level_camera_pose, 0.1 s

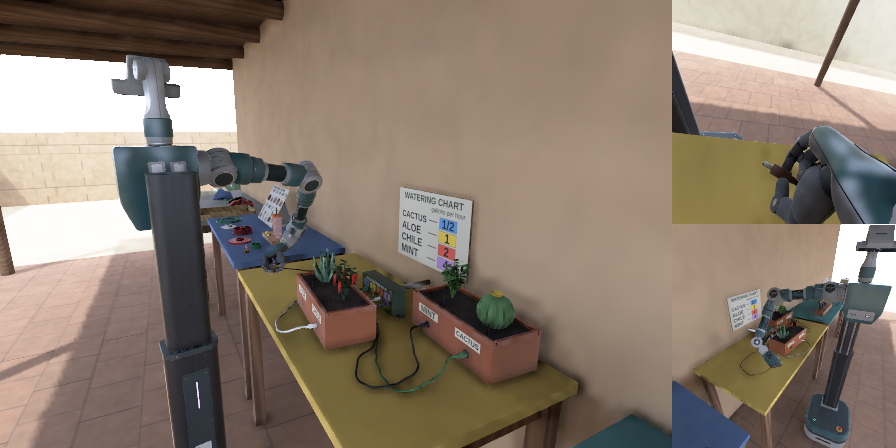R -274 559 1469, 4 92 -38, -99 0 -10, 2, tips 18 34 106, 18 58 107, 7 45 63, -10 43 56, -22 41 51. Base. Camera 626, 0 23 97, 100 1 0
R432640617504592462401500490002t500500500i500500500m500500500r500500500l500500500 B500500500

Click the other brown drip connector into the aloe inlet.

R432637613510592463404500473000t500503498i501493496r500499500l501499501
